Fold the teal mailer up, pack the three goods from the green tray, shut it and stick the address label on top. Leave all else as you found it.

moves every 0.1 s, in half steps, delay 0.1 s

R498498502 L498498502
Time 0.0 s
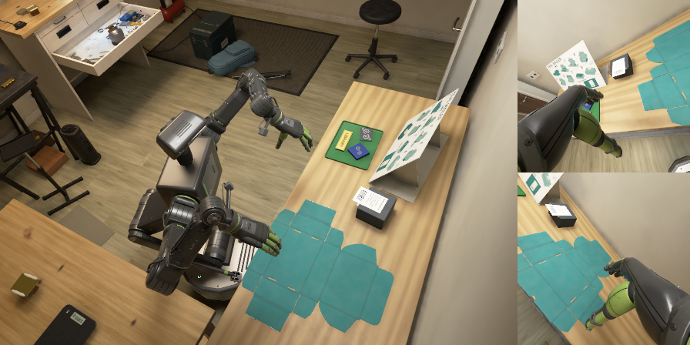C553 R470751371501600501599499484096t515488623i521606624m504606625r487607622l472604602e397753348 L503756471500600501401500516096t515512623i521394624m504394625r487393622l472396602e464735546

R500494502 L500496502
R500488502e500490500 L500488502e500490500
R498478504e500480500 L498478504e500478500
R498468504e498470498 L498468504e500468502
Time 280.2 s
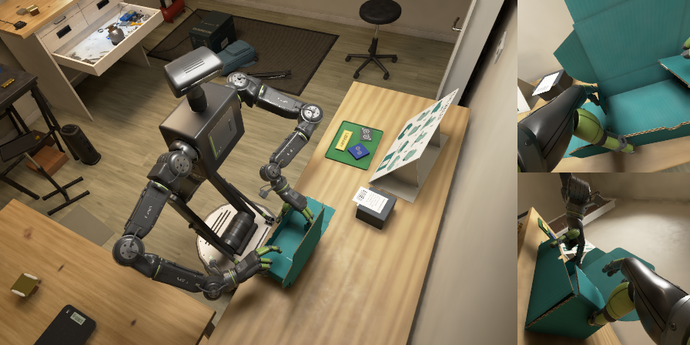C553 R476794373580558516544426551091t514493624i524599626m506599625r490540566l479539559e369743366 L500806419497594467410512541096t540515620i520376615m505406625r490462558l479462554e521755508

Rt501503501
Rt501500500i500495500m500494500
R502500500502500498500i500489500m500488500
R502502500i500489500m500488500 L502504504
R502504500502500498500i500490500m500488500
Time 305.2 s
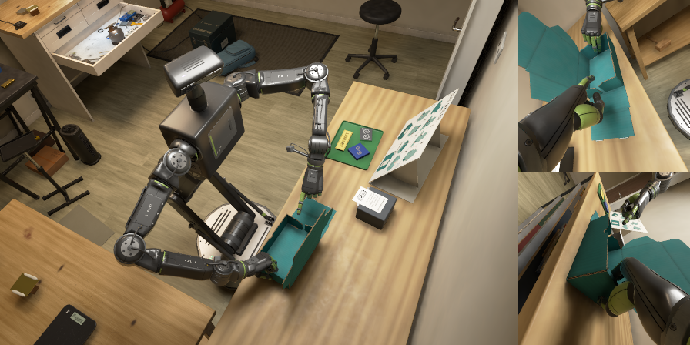C553 R475811369551584480563479574002t510530623i524546624m507549626r490543555l478541551e371741365 L516798445503600507530492595000t528417587i529355594m505460564r490462558l479462554e530727536

L555528573490500504500i499501501e489530582
L553540571492500504500e485534572
L547552569494500504500
L545554565494500502500
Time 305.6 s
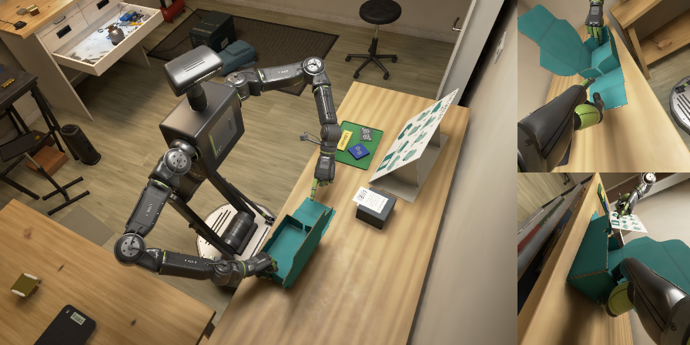C553 R475811369551584480564479574002t510530623i524546624m507549626r490544555l478541551e371741365 L529805462500600500530500595000t528417587i527357597m505460564r490462558l479462554e527734555

L543558563494500502500
L539554557496500502500
L524534534498500500500
L508510510
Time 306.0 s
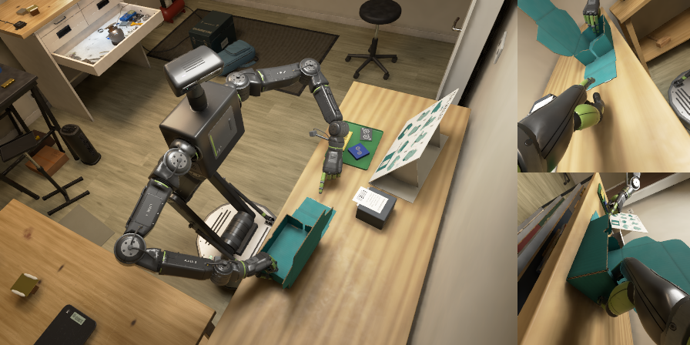C553 R475811369551584480564479574002t510530623i524546624m507549626r490543555l478541551e371741365 L539818477498600495530505595000t528417587i527357597m505460564r490462558l479462554e523744566

hold
hold
hold
hold
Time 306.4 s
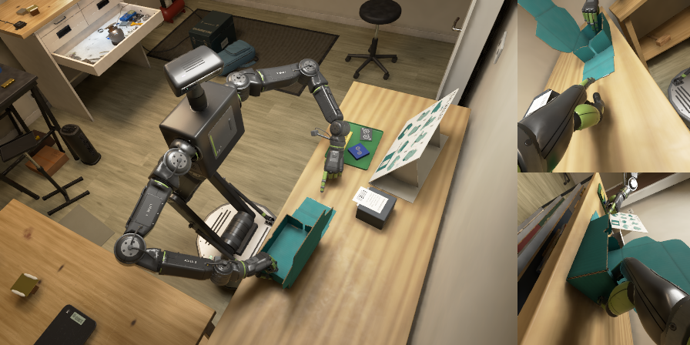C553 R475811369551584480564479574002t510530623i524546624m507549626r490543555l478541551e372741365 L539818478498600495530505595000t528417587i527357597m505460564r490462558l479462554e523744566

hold
L500498496
hold
L500500496
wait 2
R496526498506500500500 L496506494
R494526498512500498500 L492510490
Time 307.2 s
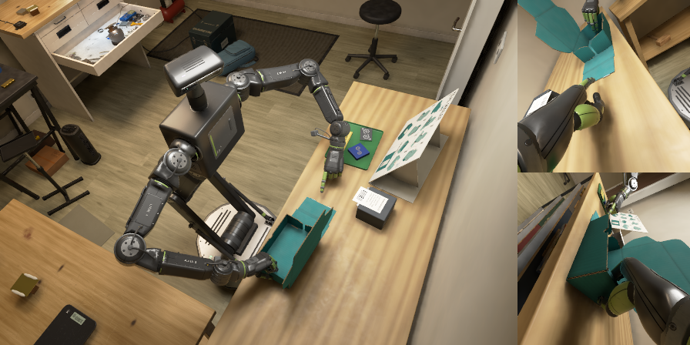C553 R475811369551584480563478574002t510530623i524546624m507549626r490544555l478541551e371741365 L539818477498600495530505595000t528417587i527357597m505460564r490462558l479462554e523744565

R494526496514500496500 L490512486
R494526496512500496500 L488514486e504500490
R494526496512500496500 L488514488500498500500
R494526496514500496500 L490510488
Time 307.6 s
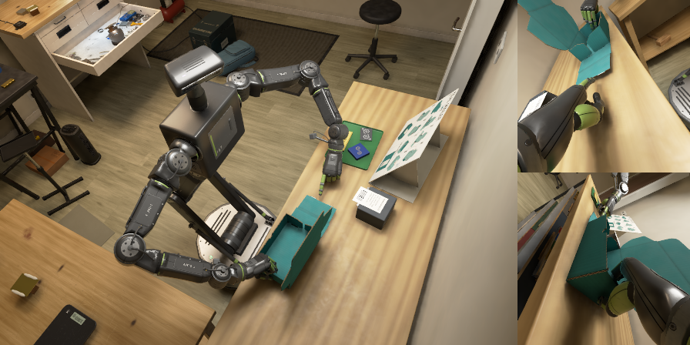C553 R475811369555582486562471573002t509530623i523545624m507549626r490544556l478541551e371742365 L537821475498600495530505595000t528417587i527357597m505460564r490462558l479462554e523745564

R496526498 L494508492
hold
hold
hold
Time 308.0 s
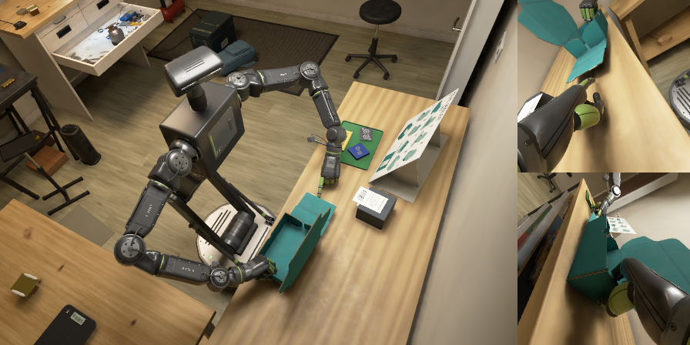C553 R474811369558581489561466571002t509530623i524546624m507549626r490544556l478541551e371743366 L535822474498600495529506596000t528417587i527357597m505460564r490462558l479462554e524745563

hold
hold
L500500500
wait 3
R498526498506498500500 L500500492
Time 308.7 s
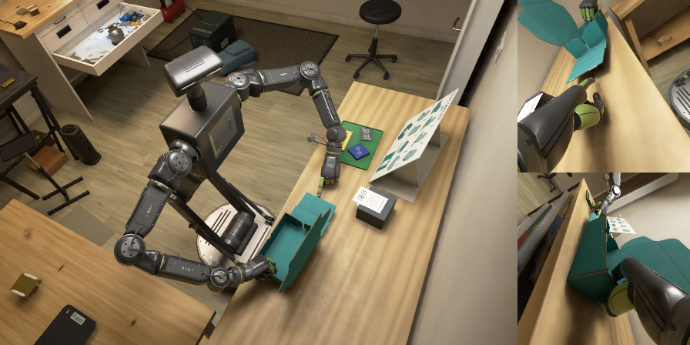C553 R474811369558581489561466571002t509530623i524546624m507549626r490544556l478541551e371743366 L535822474498600495529506596000t528417587i527357597m505460564r490462558l479462554e524745563

R496526498508500498500 L496502486
R496526498510500498500 L496502482
L494502482
R498526500506500502500 L492502476
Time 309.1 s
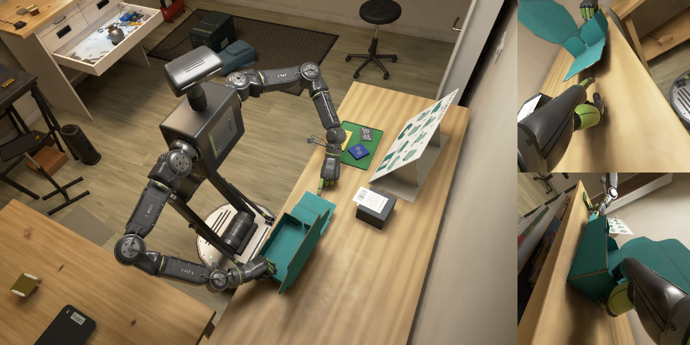C553 R474811368560580493560461570002t509530623i524546624m507549626r490544556l478541551e370744366 L534823471498600495529506596000t528417587i527357597m505460564r490462558l479462554e524746561

L488500472
L486500468
L486500470
R500526504496498508500 L490500482
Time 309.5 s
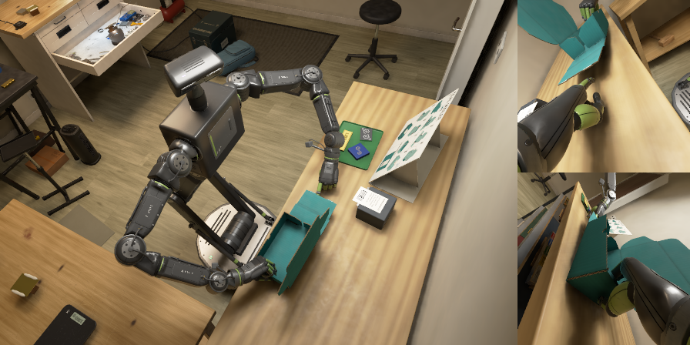C553 R474811368560580493560461569002t509530623i524546624m507549626r490544556l478541551e370744366 L532823466498600495529505596000t528417587i527357597m505460564r490462558l479462554e526746556

R500526506490498512500
R500528506488500514500 L502500498
R500528506488500514500
R500528506488500514500 L500498498
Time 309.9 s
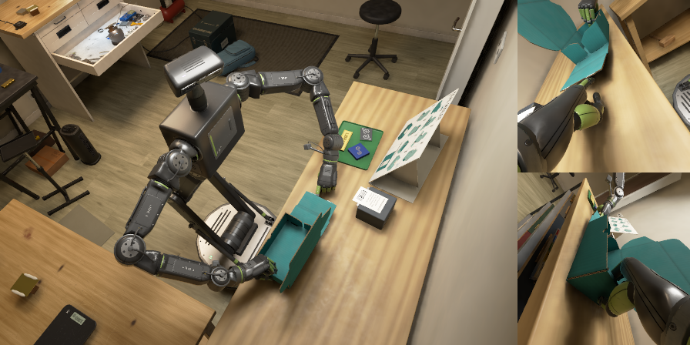C553 R475811369555582486562471573002t509530623i524546624m507549626r490544555l478541550e371742365 L531823464499600495529506596000t528417587i527357597m505460564r490462558l479462554e526746555

R500528504488500514500 L498496498i501499499
L498486494492500502500e498498508
R498526502498498506500 L496474490484500506500
L492468486484500506500
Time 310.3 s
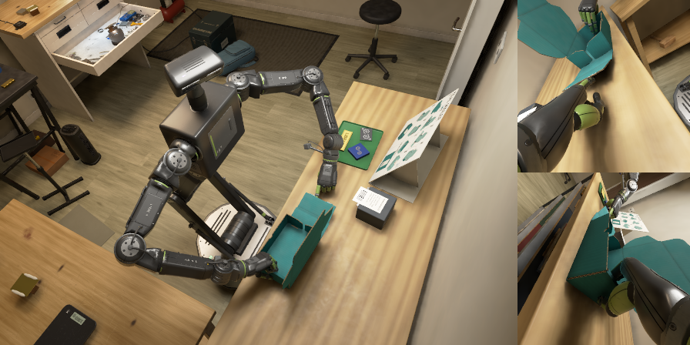C553 R475811369550584479564480574002t510530623i524546624m507549626r490543555l478541550e372741365 L531821463497600491529510595000t528417587i527356597m505460564r490462558l479462554e525746557

L492470486488500504500i500500499
R496526500502500502500 L494480490i499499497
hold
Li499497496
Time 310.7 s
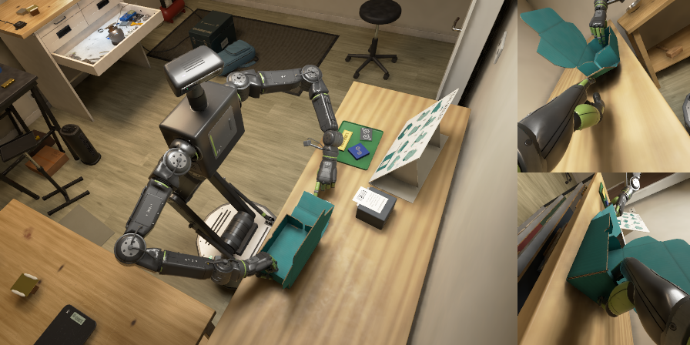C553 R475811369550584479564480574002t510530623i524546624m507549626r490543555l478541550e372741365 L529816461495599484528517594000t528417587i527357596m505460564r490462558l479462554e525746559

Li499499499
L500494494i499503505
L488468480i500504506
L474440464504500498500i500505506
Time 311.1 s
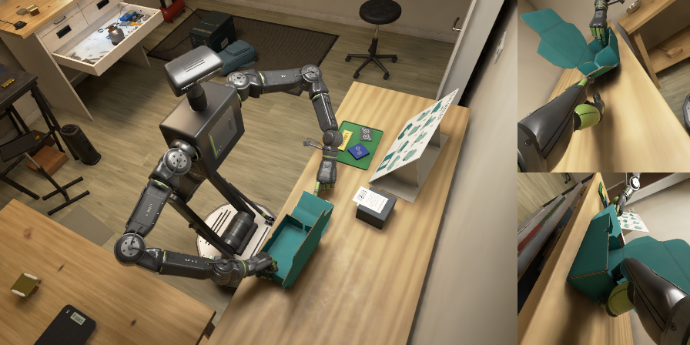C553 R475811369550584479564480574002t510530623i524546624m507549626r490543555l478541550e372741365 L529815460495599484528517594000t528417587i526358598m505460564r490462558l479462554e525745558

L467430452510500496500i502501502e519438458
L461436443514502496500i503496496e521430440
L457446437516502496500i505491489
L455460435516500496500i503495494
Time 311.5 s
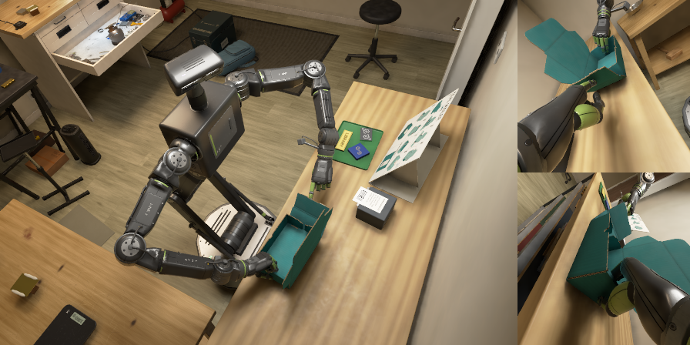C553 R475811369550584479564480574002t510530623i524546624m507549626r490543555l478541550e372741365 L522802452497599489529511595000t528417587i526361602m505460564r490462558l479462554e528734550

L459478435i502495494
L463504441i499495494
L465520448i497495494e499498438
L467530452i495495493
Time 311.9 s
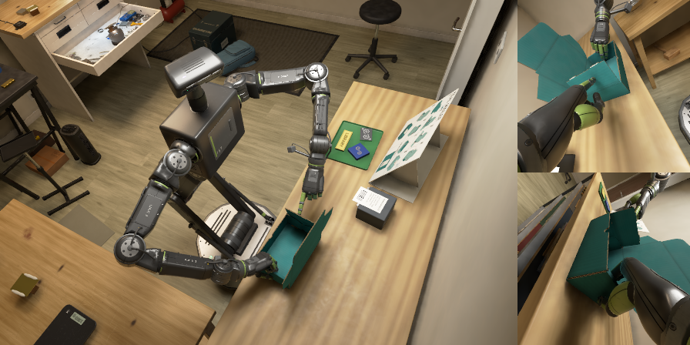C553 R475811369550584479564480574002t510530623i524546624m507549626r490543555l478541550e371741365 L512798437499600496529504596000t528417587i528355595m505460564r490462558l479462554e529727530

L473542458i496496493
L478550468i499496493
L488534482i503500499
Li506508510
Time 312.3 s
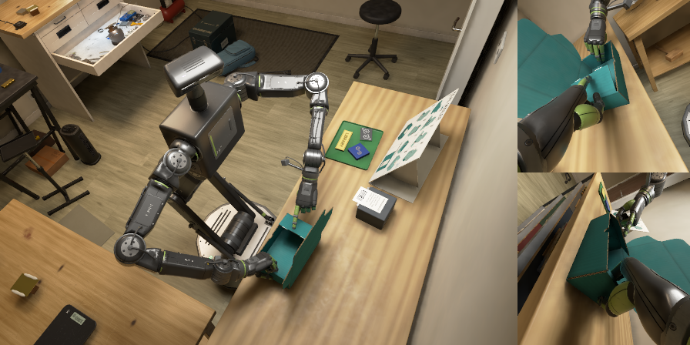C553 R475811369550584479564480574002t510530623i524546624m507549626r490543555l478541550e372741365 L507806430499600496529504596000t528417587i523350588m505460564r490462558l479462554e529731523

Li508511513
L500500500502500500500i509510512
Li506507508
Li501505506
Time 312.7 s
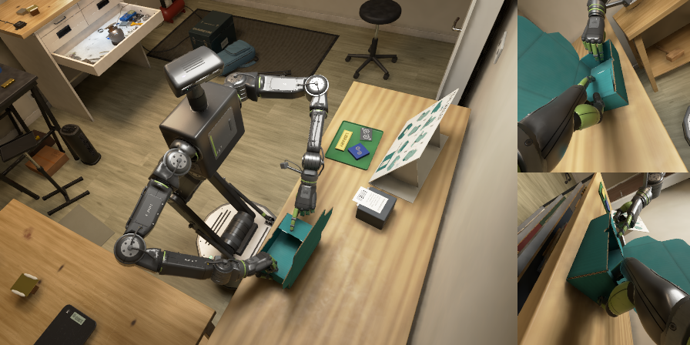C553 R475811369550584479564480574002t510530623i524546624m507549626r490543555l478541550e372741365 L506807429498600496529504596000t528417587i532358597m505460564r490462558l479462554e528731522

Li494504506
Li489503505
Li488501501
Li488498497
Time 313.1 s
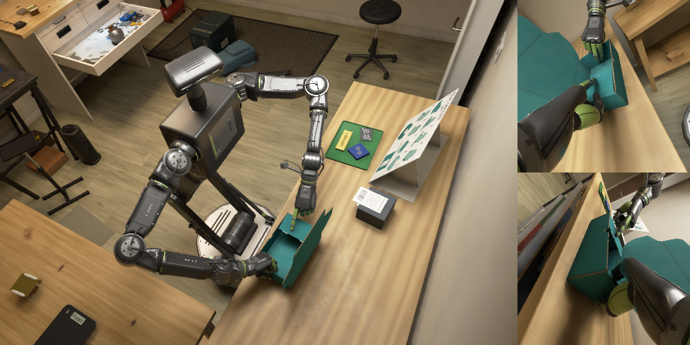C553 R475811369550584479564480574002t510530623i524546624m507549626r490543555l478541550e372741365 L506807429499600496529504596000t528417587i526360601m505460564r490462558l479462554e528732522

Li492496493
Li499496494
Li509496494
Li513498497
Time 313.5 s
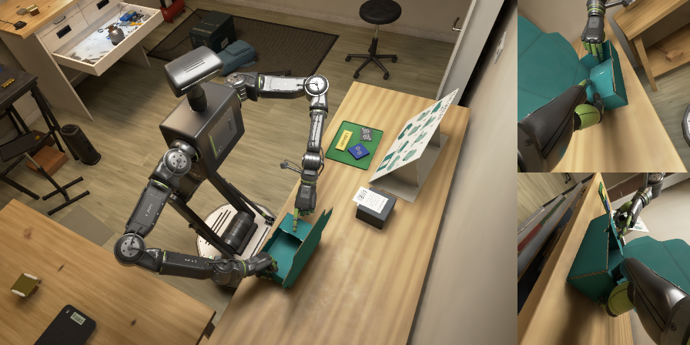C553 R475811369550584479564480574002t510530623i524546624m507549626r490543555l478541550e372741365 L506807429499600496529504596000t528417587i519355594m505460564r490462558l479462554e528732522

Li512501502
Li512506508
L500500498i508506507
Li502509511
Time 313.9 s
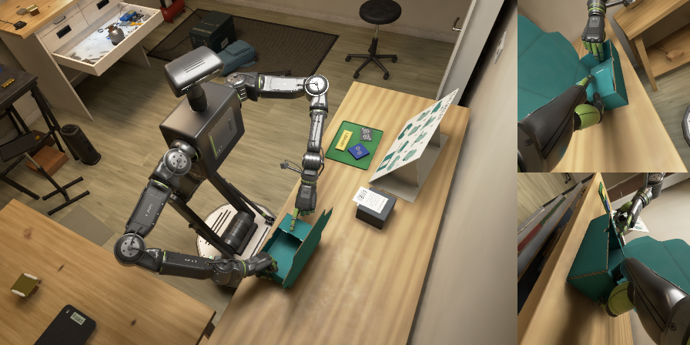C553 R475811369550584479564480574002t510530623i524546624m507549626r490543555l478541550e372741365 L506807429499600496529504596000t528417587i534354594m505460564r490462558l479462554e528731522

Li493505507
L500502500i488496496
Li488494493
Li488495493
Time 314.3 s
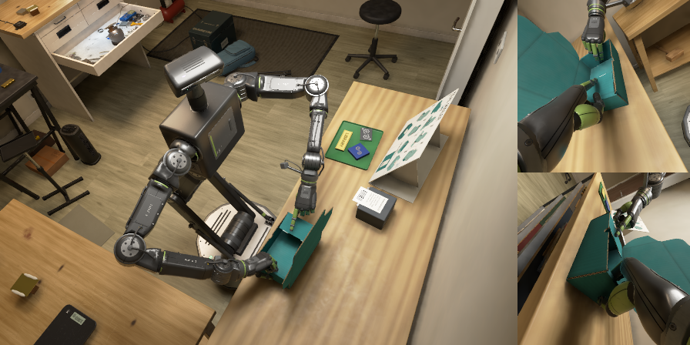C553 R475811369550584479564480574002t510530623i524546624m507549626r490543555l478541550e372741365 L506807429499600496529504596000t528417587i529359600m505460564r490462558l479462554e528732522

Li491496493
Li498496493
Li507496494
Li513496494
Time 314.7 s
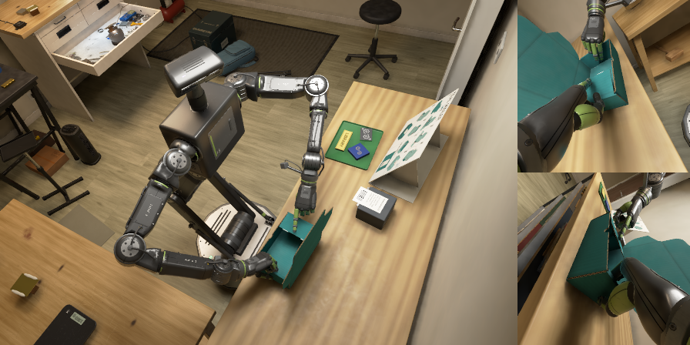C553 R475811369550584479564480574002t510530623i524546624m507549626r490543555l478541550e372741365 L506808429499600496529504596000t528417587i518353591m505460564r490462558l479462554e528732522

Li513496494
Li513497494
Li510500498
Li503505507
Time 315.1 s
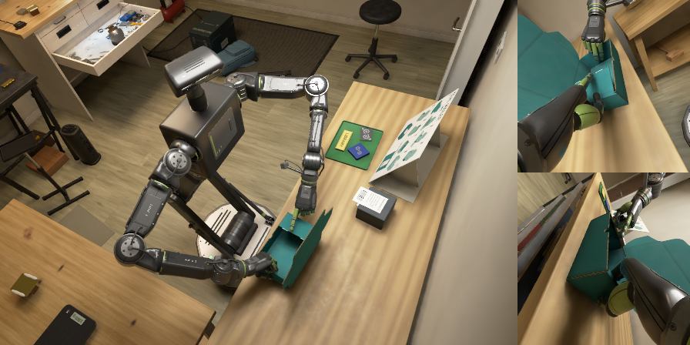C553 R475811369550584479564480574002t510530623i524546624m507549626r490543555l478541550e372741365 L506808429499600496529504596000t528417587i534348584m505460564r490462558l479462554e528732522

Li493509514
L508490510500500500500i486509514
L524468532496500500500i486510513
L537456553490500502500i487511511
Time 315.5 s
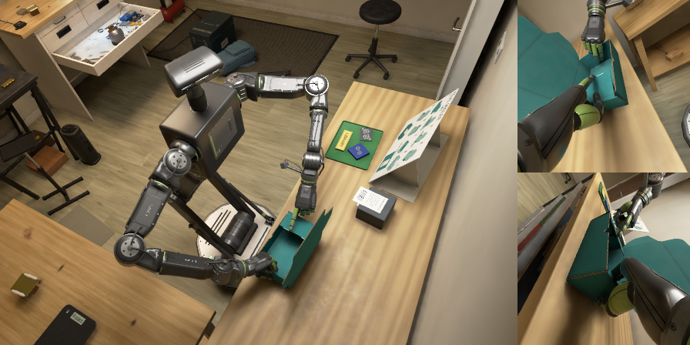C553 R475811369550584479564480574002t510530623i524546624m507549626r490543555l478541550e372741365 L508806431499600495529505596000t528417587i527356596m505460564r490462558l479462554e529731527

L543464565488502504500i491505505e503506594
L547480571488502506500i498499498e497518594
L547496571486504506500i508495495
L545504573484504506500i510495495
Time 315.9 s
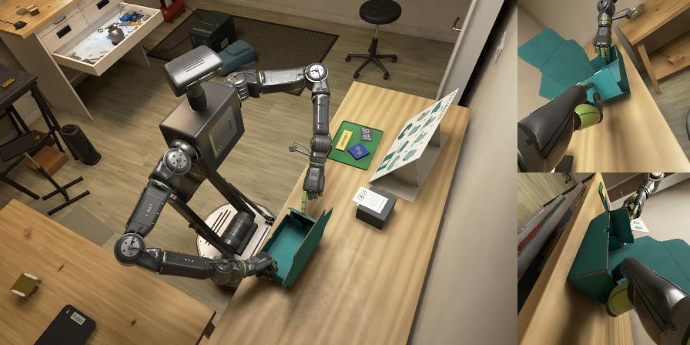C553 R475811369550584479564480574002t510530623i524546624m507549626r490543555l478541550e372741365 L516799443496599487529514595000t528417587i517361602m505460564r490462558l479462554e529732543

L545506575484504506500
L537506561488504504500i503495494
L520502528494502502500i501497496
L506500502
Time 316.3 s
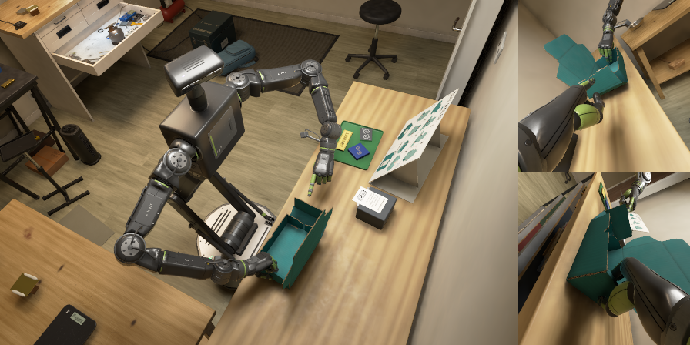C553 R475811369550584479564480574002t510530623i524546624m507549626r490543555l478541550e372741365 L525800459492596475531526591000t528417587i527356597m505460564r490462558l479462554e524743563

hold
hold
Li500498497
Lt498512514i498512511m500502513r500503513l501503509
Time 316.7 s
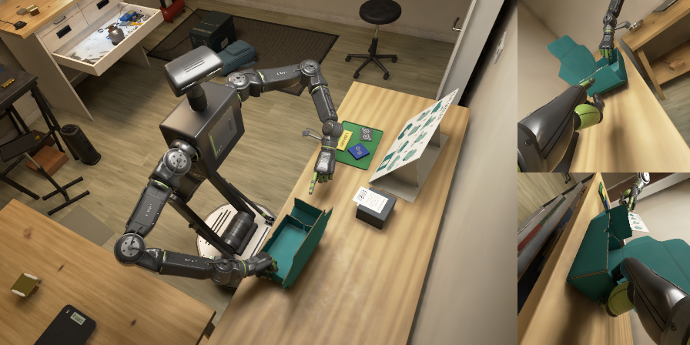C553 R475811369550584479564480574002t510530623i524546624m507549626r490543555l478541550e372741365 L526800459491596475531526591000t528417587i527356597m505460564r490462558l479462554e524743563

Lt491556537i494549529m500479551r499485550l501499536
Lt488583535i495534523m499437558r496437561l496470553
Lt490573521i497517510m499434542r497435545l488436538
Lt495547501i499504502m499455511r499453513l493436512
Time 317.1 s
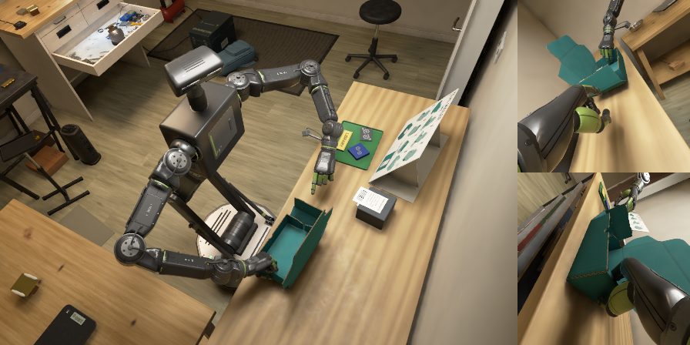C553 R475811369550584479564480574002t510530623i524546624m507549626r490543555l478541550e372741365 L526800459491596475531526591031t521463623i522393623m505441614r489448610l478462592e524743562

Lt498521496i500502501m500484499r501484499l498462494
Lt499510497m500495499r501490499l502488495
Lr500492499l502496498
Ll502497498
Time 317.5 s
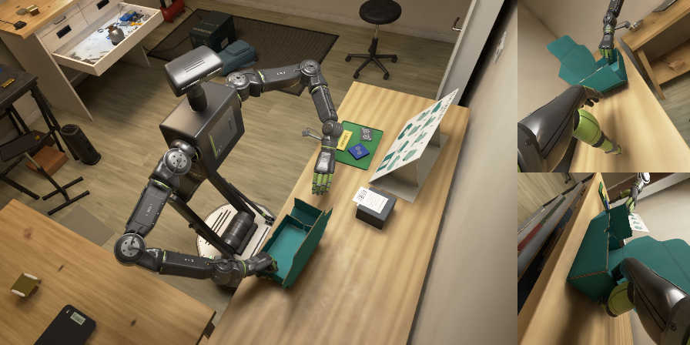C553 R475811369550584479564480574002t510530623i524546624m507549626r490543555l478541550e372741365 L526800459491596475531526591096t515511623i521395624m504394625r488396622l471398603e524743562

Lt500501500
hold
Ll499498499
hold
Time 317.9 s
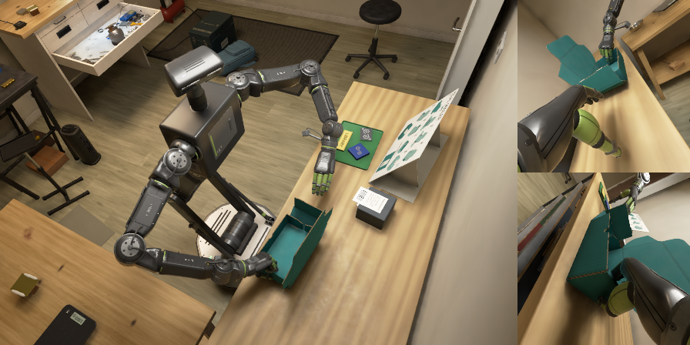C553 R475811369550584479564480574002t510530623i524546624m507549626r490543555l478541550e372741365 L526800459491596475531526591096t515512623i521395624m504394625r488393622l473398604e524743562

Lt500497501i500504501m500504500r500504500l499504502
L500504494490502498500t500489501i500516501m500513500r500512500l500509505
L498512488476504498500t500489501l501510505
L498516486470506498500t500487500i500512500m500512500r500511500l500510503
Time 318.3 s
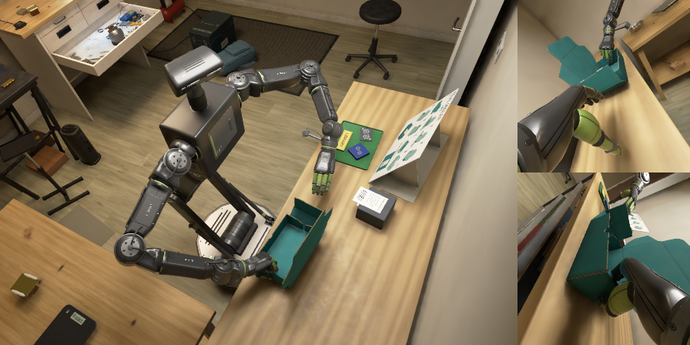C553 R475811369550584479564480574002t510530623i524546624m507549626r490543555l478541550e372741365 L526800458492596472532529590093t515508624i521401626m504399625r488398622l472403606e524744563

L500516484470506496500t500489500m500511500r500511500l500505502
L500516484470506496500t500495500i500505500m500505500r500505500l500504501
L498516482468506496500t500495500m500504500r500504500e478558500
L500516482468506496500t500492500i500504500m500501500r500503500
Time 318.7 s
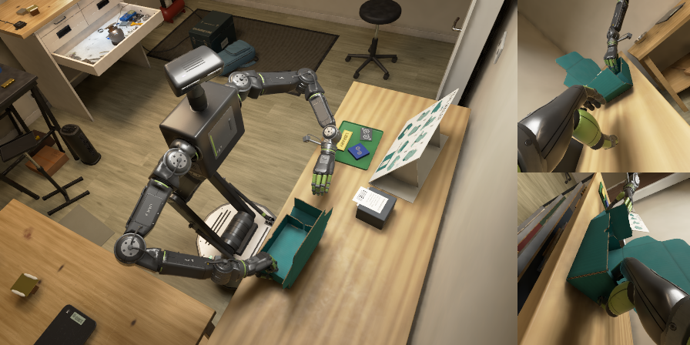C553 R475811369550584479564480574002t510530623i524546624m507549626r490543555l478541550e372741365 L525804454492586449538550578065t515494624i521414625m504413625r488412622l473413610e518760565

L500516480470506496500t500498500i500501500m500502500r500502500
L488516468476506496500t500499500r500502500e474566478
L477512452482504494500t500502500i500499500
L469494442486502498500
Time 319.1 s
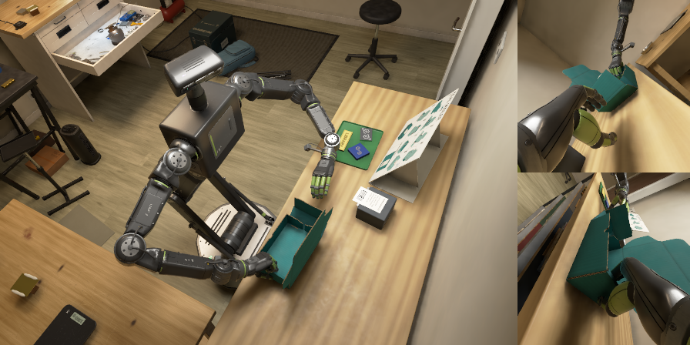C553 R475811369550584479564480574002t510530623i524546624m507549626r490543555l478541550e372741365 L523807448492574433543564564059t515490624i521416625m504415625r488414622l473413610e513773561

L465472440488502504500e492530464
L461466439490500506500
L459472437494500506500
L455482433500500500500
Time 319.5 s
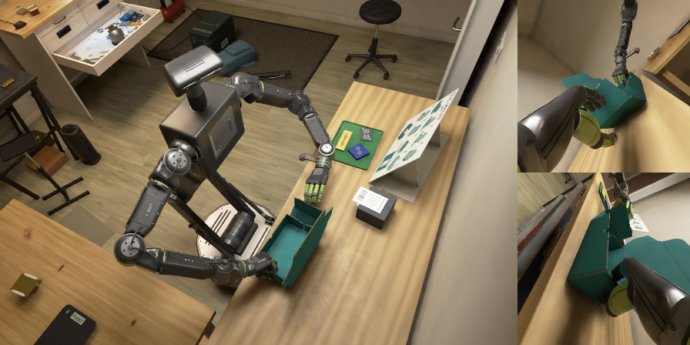C553 R475811369550584479564480574002t510530623i524546624m507549626r490543555l478541550e372741365 L515802434490567427542570558060t515491624i521416625m504415625r488415622l473413610e513778552

L453494429508500494500
L457502435514500490500e539456445
L463504445520500486500e551428443
L473506458526500482500
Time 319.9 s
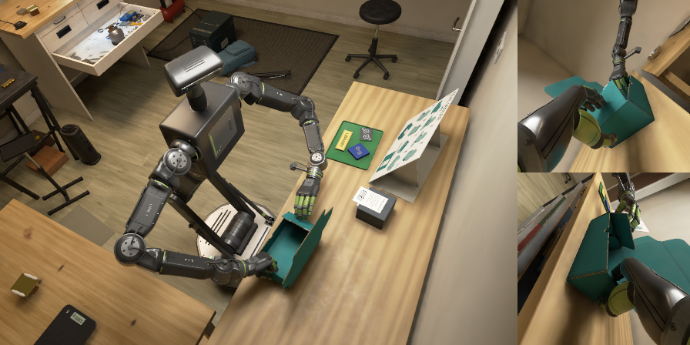C553 R475811369550584479564480574002t510530623i524546624m507549626r490543555l478541550e372741365 L505801421493573432545563563060t515491624i521416625m504415625r488415622l473413610e520769540

L478508468528500482500
L482510476528500482500
L484512482528500480500
L488514488528500480500
